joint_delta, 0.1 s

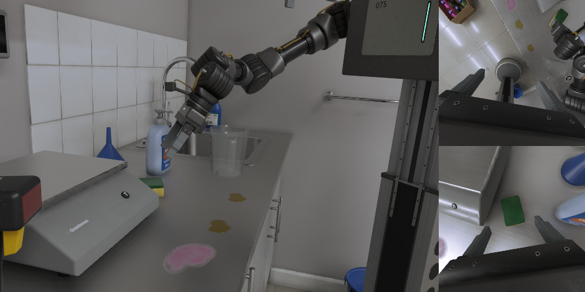R joints 55 12 -45 62 -54 -68 104, 727 -176 1030, 52 -15 -84, -28 -96 0, 92. L joints 131 3 -110 81 -80 43 164, 524 59 1388, 0 0 -100, 0 -100 0, 110. Torso joints 934. Camera 1066 640 1244, -50 -84 -22, -86 50 6

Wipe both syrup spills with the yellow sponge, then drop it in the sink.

R500500497498505503498500
